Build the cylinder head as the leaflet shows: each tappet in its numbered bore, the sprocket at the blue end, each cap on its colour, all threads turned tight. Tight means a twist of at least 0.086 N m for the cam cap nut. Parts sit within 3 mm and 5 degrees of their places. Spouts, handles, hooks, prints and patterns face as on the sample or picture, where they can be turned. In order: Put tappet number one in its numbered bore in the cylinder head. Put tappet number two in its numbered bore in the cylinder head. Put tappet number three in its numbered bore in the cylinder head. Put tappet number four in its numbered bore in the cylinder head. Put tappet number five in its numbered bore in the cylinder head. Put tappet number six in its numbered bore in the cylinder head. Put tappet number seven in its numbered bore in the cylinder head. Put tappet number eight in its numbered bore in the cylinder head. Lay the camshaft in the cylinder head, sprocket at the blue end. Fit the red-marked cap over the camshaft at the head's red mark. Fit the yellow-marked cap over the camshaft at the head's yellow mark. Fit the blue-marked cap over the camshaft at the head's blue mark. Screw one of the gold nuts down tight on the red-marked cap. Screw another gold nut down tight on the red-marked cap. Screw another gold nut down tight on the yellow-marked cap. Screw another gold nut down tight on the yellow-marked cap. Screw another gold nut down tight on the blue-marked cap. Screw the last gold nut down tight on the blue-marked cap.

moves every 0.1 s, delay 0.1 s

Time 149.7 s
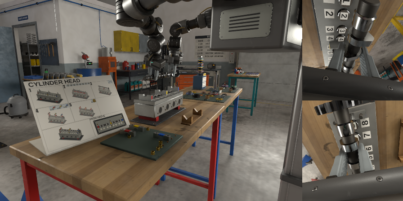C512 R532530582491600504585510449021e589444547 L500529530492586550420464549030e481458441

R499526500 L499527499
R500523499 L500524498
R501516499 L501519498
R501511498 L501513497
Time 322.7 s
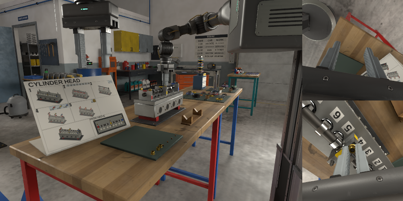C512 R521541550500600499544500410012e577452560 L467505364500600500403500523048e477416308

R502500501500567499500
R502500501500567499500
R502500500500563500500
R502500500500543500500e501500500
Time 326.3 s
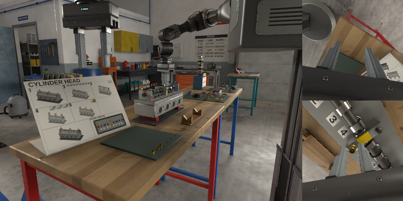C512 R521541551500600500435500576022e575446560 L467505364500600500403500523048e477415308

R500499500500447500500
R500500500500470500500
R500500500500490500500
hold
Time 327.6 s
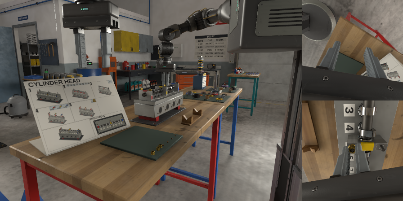C512 R521541551500600500407500537012e575445560 L467505364500600500403500523048e477415308

R500500500500566500500
R500500500500567500500
R500500500500567500500e501503500
R500500500500567500500
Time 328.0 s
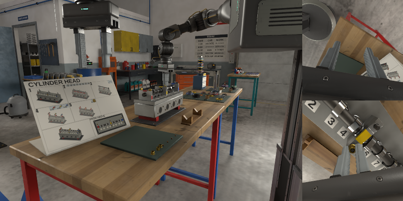C512 R521541550500600500464500593012e575447560 L467505364500600500403500523048e477415308

R500500500500567500500
R499500501500566500500
R500500501500567500500e501502501
R500500501500567500500
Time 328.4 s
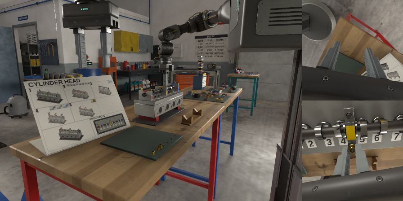C512 R521541550500600500550500587012e576448560 L467505364500600500403500523048e477415308

R500500501500567500500
R500500501500567500500
R500500502500567500500
R500500502500567500500e500502501
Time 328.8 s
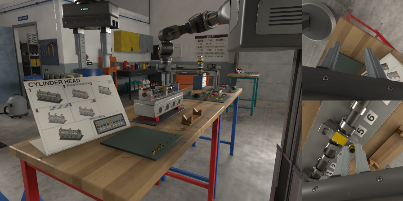C512 R521541550500600500598500518012e576450560 L467505364500600500403500523048e477415308

R500500502500567500500
R501500502500566500500
R501500502500566500500
R501500501500567499500e499503500
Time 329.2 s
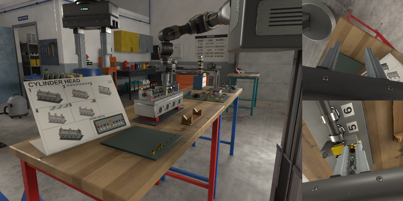C512 R521541550500600500577500436012e577451560 L467505364500600500403500523048e477415308

R501500501500567499500
R501500501500566499500
R501500501500566500500e502501500
R501500501500566500500
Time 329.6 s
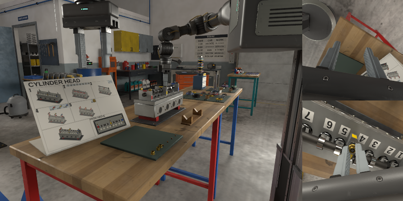C512 R521542550500600500499500400012e577452560 L467505364500600500403500523048e477415308

R501500501500563500500
R501500500500543500500
hold
hold
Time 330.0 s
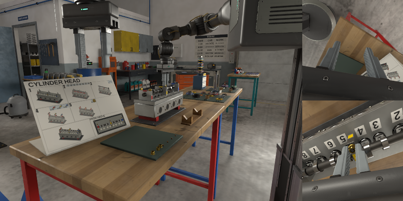C512 R521542550500600500429500429012e577453560 L467505364500600500403500523048e477415308

hold
R501500500500500500510
hold
hold
hold
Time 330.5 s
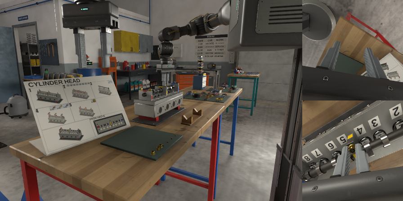C512 R521542551500600500427500431013e577453560 L467505364500600500403500523048e477415308

R500499500500496500500
R500499500500476500500
R500499500500453500500
R500500499500438500500e497495501
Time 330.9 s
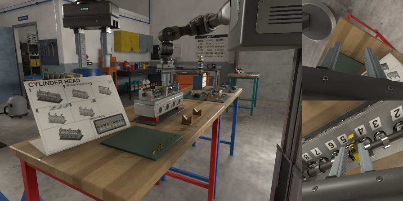C512 R521541551500600500434500425022e577453560 L467505364500600500403500523048e477415308

R500500500500434500500
R500500500500433500500
R500499500500434500500
R501500500500434500500
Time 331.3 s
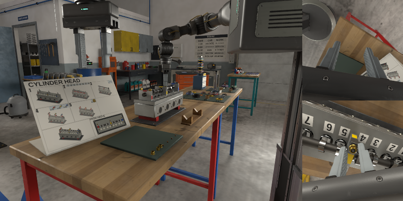C512 R521541551500600500512500401022e577452560 L467505364499600500403500523048e477416308

R500500500500434500500e497495500
R500500500500434500500
R500500499501433500500
R500500499500433501500
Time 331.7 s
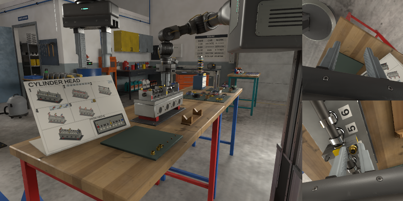C512 R521541551500600499584499445022e576450560 L467505364500600500403500523048e477415308

R500499500500434501500e500495501
R500499500500434500500
R500500500501434500500
R500500500500433500500
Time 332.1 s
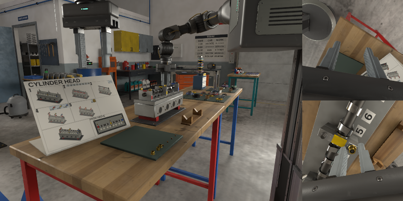C512 R521541551500600500596500529022e576449560 L467505364500600500403500523048e477415308

R500500500500434500500e499495500
R500500500500434500500
R500500500500434501500
R500499500500434501500
